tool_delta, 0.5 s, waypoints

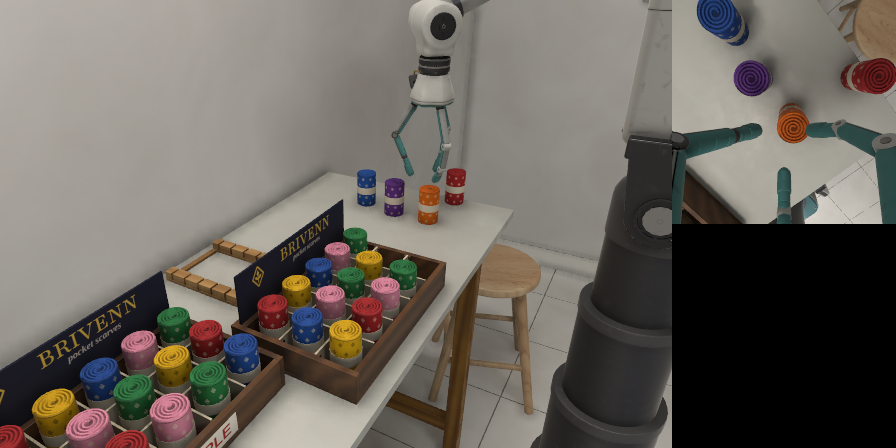R 181 410 1025, 0 100 1, 98 0 -19, 54, tips 0 -33 199, 29 17 199, -28 17 199. Base. Camera 531, -1 46 89, 100 2 0

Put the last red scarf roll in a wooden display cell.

R622563521499499542499t500500500i500500500m499500500 B500500500
